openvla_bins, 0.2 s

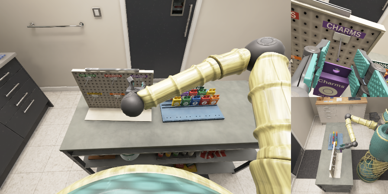R -41 -53 697, 3 -36 93, 100 2 -2, 43. Base. Camera 789, 0 -69 -73

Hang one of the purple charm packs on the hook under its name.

127 126 129 128 128 128 95 128 128 128
